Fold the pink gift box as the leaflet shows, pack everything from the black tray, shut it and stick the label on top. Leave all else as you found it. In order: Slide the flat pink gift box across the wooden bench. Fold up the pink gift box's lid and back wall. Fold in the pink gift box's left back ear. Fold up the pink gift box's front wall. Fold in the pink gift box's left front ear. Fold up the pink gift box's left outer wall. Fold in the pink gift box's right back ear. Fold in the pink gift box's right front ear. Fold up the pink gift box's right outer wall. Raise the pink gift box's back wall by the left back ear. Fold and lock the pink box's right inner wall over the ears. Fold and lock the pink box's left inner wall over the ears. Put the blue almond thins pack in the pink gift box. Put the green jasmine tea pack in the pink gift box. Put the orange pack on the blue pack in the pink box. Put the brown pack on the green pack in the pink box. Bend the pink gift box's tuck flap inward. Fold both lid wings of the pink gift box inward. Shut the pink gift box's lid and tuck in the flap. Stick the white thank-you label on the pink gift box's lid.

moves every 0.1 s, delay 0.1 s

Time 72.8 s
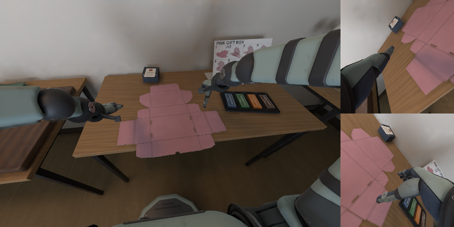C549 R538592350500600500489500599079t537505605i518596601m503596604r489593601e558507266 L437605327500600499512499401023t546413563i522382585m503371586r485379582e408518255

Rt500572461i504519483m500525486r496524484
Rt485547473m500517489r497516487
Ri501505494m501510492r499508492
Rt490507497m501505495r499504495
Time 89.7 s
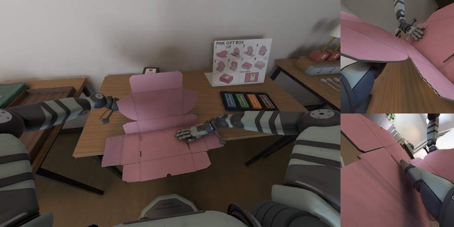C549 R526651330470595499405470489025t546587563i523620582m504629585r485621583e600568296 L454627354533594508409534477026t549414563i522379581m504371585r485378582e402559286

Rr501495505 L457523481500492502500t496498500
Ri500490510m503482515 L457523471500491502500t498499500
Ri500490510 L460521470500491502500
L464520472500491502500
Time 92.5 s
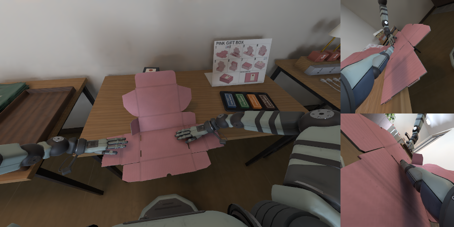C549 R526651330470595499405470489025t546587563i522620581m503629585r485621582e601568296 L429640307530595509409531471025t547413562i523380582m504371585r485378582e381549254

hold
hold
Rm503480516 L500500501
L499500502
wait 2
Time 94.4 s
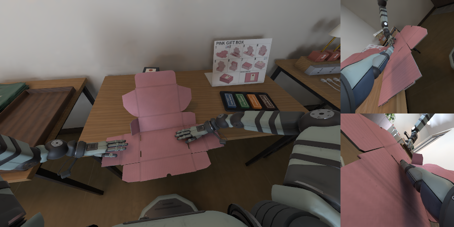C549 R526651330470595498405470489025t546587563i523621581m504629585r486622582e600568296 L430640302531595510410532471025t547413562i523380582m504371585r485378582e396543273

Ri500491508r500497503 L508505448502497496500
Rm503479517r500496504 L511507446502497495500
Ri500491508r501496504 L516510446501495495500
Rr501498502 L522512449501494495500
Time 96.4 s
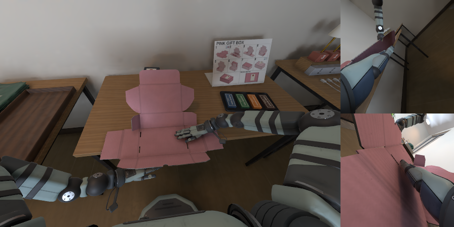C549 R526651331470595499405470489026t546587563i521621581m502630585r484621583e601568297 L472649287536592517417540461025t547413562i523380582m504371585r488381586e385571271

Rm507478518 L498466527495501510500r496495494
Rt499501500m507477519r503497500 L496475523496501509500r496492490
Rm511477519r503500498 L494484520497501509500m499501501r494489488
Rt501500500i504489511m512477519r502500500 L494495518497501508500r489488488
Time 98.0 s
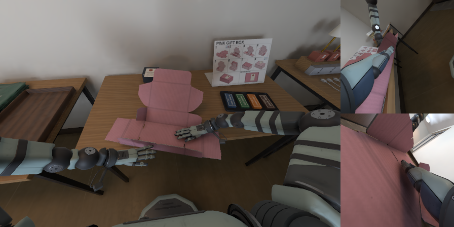C549 R526651330471596499405471491024t545588562i525620581m503629585r485622581e601568296 L462637292524597508408525471025t547413562i523380582m504371585r476377579e392541266

Ri501490509r499499501 L471510479500510496500r504501501
Ri501491509m513474518 L469511482500510498500r507501502
Rr499499501 L468511485500510499500r507500501
Ri500491510 L466510486500511499500r506500501
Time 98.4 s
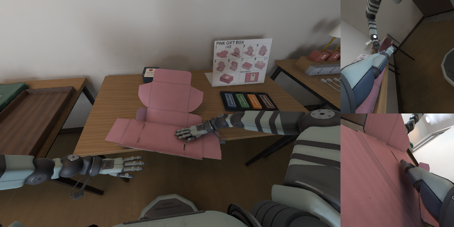C549 R526651331470596499405470491024t546587562i525620582m503629585r485622582e601568296 L450641284530595505406530484025t547413562i523380582m504371585r481378581e385544257

Ri499490510 L465508487500510500500
Rm513474519 L468506490499509500500
Ri499490509r500499501 L474505492499507501500
Ri499491508 L484503495500505501500
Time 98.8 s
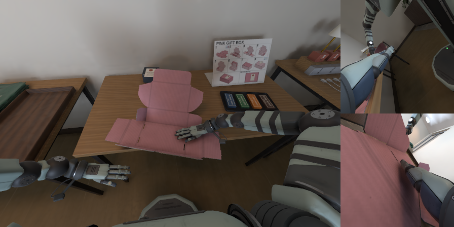C549 R526651331470595499405470491024t546587562i525620582m503629586r485622582e601568296 L436644279531595501405531497025t547413562i523380582m504371585r485378582e384544254

Ri498491509 L494501497
L499500499
Ri498491509
Ri498491508
Ri497492508m514474519r501498502 L499500508500502500500
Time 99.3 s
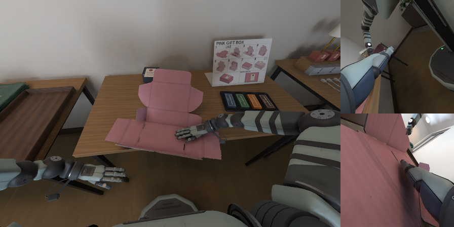C549 R526651330470595499405470491025t546587562i524620582m503629585r485622582e601568296 L433645278531595500405531500025t547413562i523380582m504371585r485378582e384544254

Ri497491508 L497500518500505500500
L493501531500508500500
L491501541500511500500
Ri497491508m514474518 L490501548500513500500
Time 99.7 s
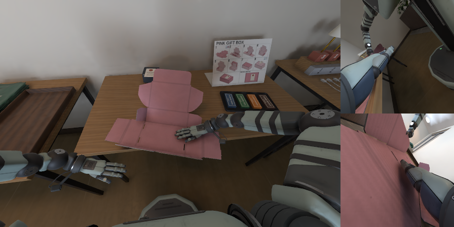C549 R526651331470596499405470491025t546587562i524620582m503629586r485621582e601568296 L431645285531595498405531506025t547413562i523380582m504371585r485378582e385546259

Ri497491509r500498502 L490500550500514500500
Ri496492508 L490500551500514500500
Rr501498503 L491501551500514500500
Rr501498503 L495501551500514500500
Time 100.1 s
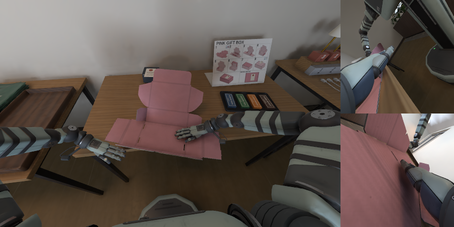C549 R526651330470595499405470491024t546587562i523620582m503629586r485621582e601568296 L426645306530595491408531525025t547413562i523380582m504371585r485378582e390554273

Rr501498502 L501501550501514500500
L515499543501513500500r499500500
Ri496492508r500499502 L530498534501510501500r498500500
L539497521500508501500r497500500
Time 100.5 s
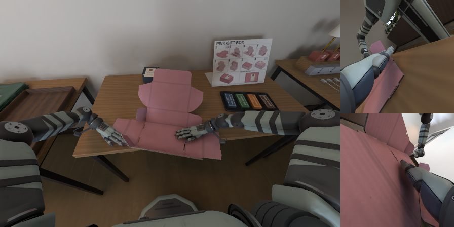C549 R527651330470595499405470491024t546587562i523620582m503629586r485621582e601568296 L427646326528595485416532544025t547413562i523380582m504371585r487378582e399569286

L543497508500506500500
Rm515474518r501499501 L541497494501505500500m499500501
L535497483501504500500m498500501r501500500
Rr501498502 L517497486500499500500m499500500r501500500
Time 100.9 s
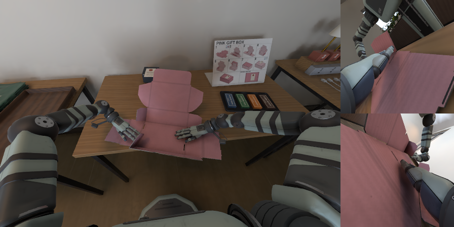C549 R526651330470595499405470490025t546587562i523620581m503629585r485622582e601568295 L443645330526595483421531552025t547413562i523380582m504371586r484379582e408570292

Ri495492508 L496495498500494500500m500502501
Rr500499500 L476494507500488500500m500501501
L464494509500485500500m500499499
L458494504500483500500m500498498
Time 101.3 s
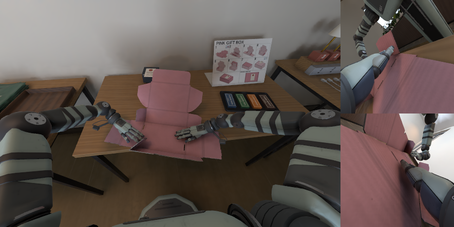C549 R526651330470595499405470490024t546587562i523620582m504629586r486621583e601568296 L443643328527595485417531546024t547413562i523380582m503373587r485379582e405566290

Ri495493507r500500499 L456495498500482500500
Rm514475518r500500499 L458497492500482500500
Rr500500499 L462500486500482499500
Rr500500499 L466503481500482498500
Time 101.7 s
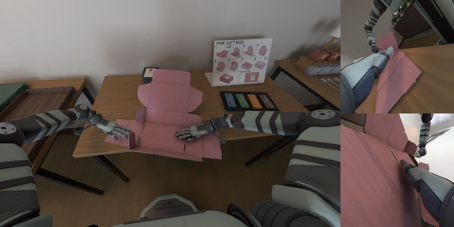C549 R526651330470595499405470490025t546587562i523620582m504629586r485621583e601568296 L426641328530595492408531524025t547413562i523380582m503371585r485379582e394565280

Rr500500498 L470506476500482496500
Rr500500497 L473507473501482496500e472501459
Rr499501496 L474508472501482496500e475503458
Rr499502495 L475507472500482496500
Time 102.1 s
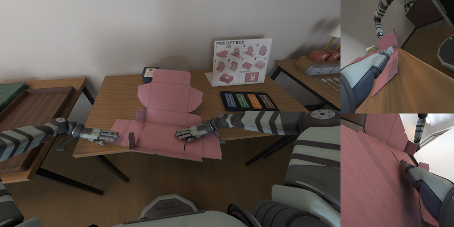C549 R527651330470595499405470490025t546587562i523620581m504629585r485622582e601568296 L413643320536593501407536499025t547413562i523380582m503371585r485379582e382564265

Rr500499500 L476508473500482496500
Rr500498503 L479507475500484496500
L482506477500486496500
L489504485500491497500
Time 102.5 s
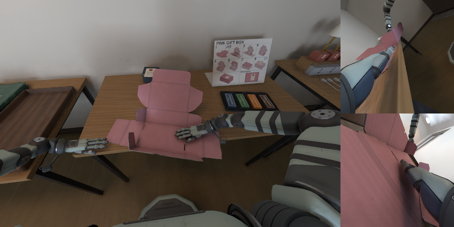C549 R527651330470595499405470490025t546587562i523621581m504629585r485622580e601568296 L404646309540591512412542476025t547413562i523380582m503371585r485379582e375566248

Rm514474518r500499502 L496501494500496499500
Rr501499502 L500500499
Rr501498503
Ri495492507r501499502
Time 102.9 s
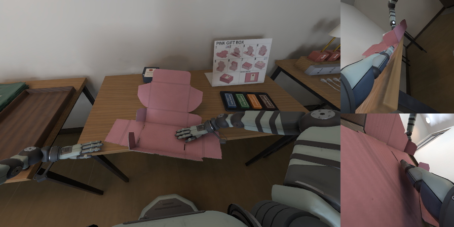C549 R527651330470595499405470490025t546587562i522621581m504629585r485621581e601568296 L401647305541590515416544468025t547413562i523380582m503371585r485379582e373568242

hold
Rm514474518r500500501
L502499499
Rr501500500
Rr500498503 L501499500
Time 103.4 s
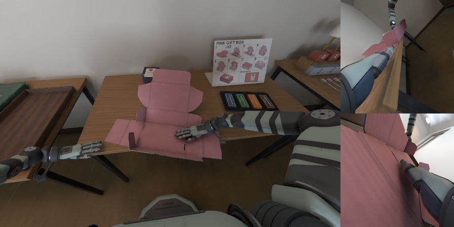C549 R527651330470595499405470490025t546587562i522620581m504629585r485622582e601568296 L401647305541590515416544469025t547413562i523380582m503371585r485379582e373567242

Rr500499501
Ri496493507r500497504
R504515491r500498502 L501499496
R505515486m513474519r500499501 L502499486
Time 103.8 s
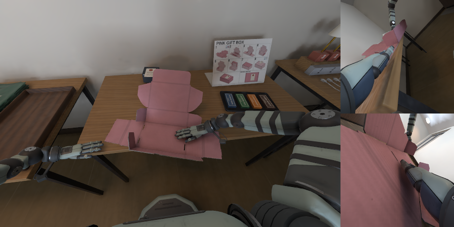C549 R527651330470595499405470490025t546587562i522620581m504629585r485622582e601568296 L401647305541590515416544469025t547413562i523380582m503371585r485379582e373567242

R505515481i496492508 L504499474500499500500
R506514479r501499500 L507499465
R506514479i498492508 L508499460500499500500
R506514479 L507499462500499500500e504479495
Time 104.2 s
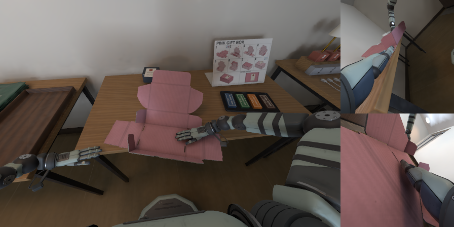C549 R527651327470595499405470491025t546587562i520620581m504629585r485622581e603568294 L403647296541590516416544468025t547413562i523380582m503371585r485379582e373564236

R506515478i499493508 L505499467500499500500e504482502
R506515478r500501500 L503500478499499500500e503489504
R507514477i500492508m512473519 L502500491
R507514477i500493508r500499502
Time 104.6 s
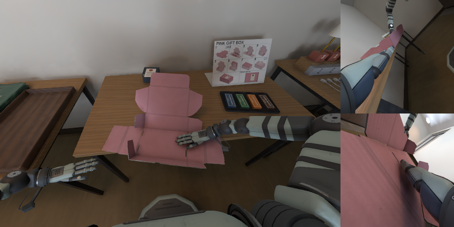C549 R527652321470595499405470491026t546587562i520621581m504630585r485623580e605567292 L404647283541590517417544466025t547413562i523380582m503371585r485379582e374556236

R506514477i500493508m512472520r500499500
R506513480i500495504m509473519e501499499
R505507484i500502498m500480511r499496506
R503501485i499505495m497513491r498495507
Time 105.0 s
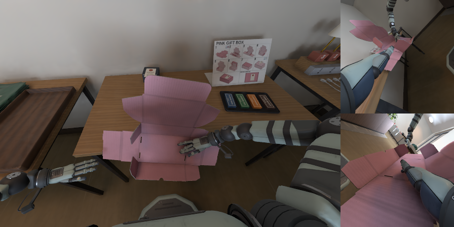C549 R529655313474597497404474489010t546587562i523614589m514607602r487625577e608568289 L405647283541590516417544466025t547413562i523380582m503371585r485379582e374556236

R502499485m491523485r499497503
R501499489i499504496m492521485r499498502
Ri500502497m493512490
R501500499i500502497r499501499
